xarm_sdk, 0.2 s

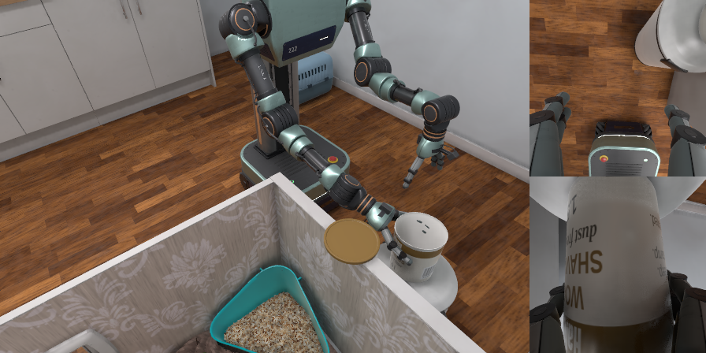R 766 -155 495, 90 28 -33, -30 96 -1, 115, tips 0 -68 146, 12 64 147, -12 65 148. L 609 64 510, 0 0 -100, 0 -100 0, 126, tips 0 75 145, 12 -74 147, -12 -74 147. Camera 1055 -756 1277, -65 36 -66, 55 83 -9
right.set_servo_cartesian([765.7, -154.9, 495.5, -177.7, 70.9, -160.6])
right.set_gripper_position(777)
right.move_thumb(0.0, -67.7, 146.1)
right.move_index(11.5, 63.9, 146.7)
right.move_middle(-11.5, 65.4, 148.0)
left.set_servo_cartesian([608.8, 64.0, 510.0, -179.9, 0.1, 0.0])
left.set_gripper_position(850)
left.move_thumb(0.0, 75.2, 145.4)
left.move_index(11.5, -74.1, 146.5)
left.move_middle(-11.5, -74.1, 146.5)

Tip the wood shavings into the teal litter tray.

right.set_servo_cartesian([765.9, -155.4, 494.6, -177.4, 70.7, -160.2])
right.set_gripper_position(677)
right.move_thumb(0.0, -51.1, 149.4)
right.move_index(11.5, 46.6, 148.8)
right.move_middle(-11.5, 54.6, 150.3)
left.set_servo_cartesian([608.8, 64.0, 510.1, -179.9, 0.1, 0.1])
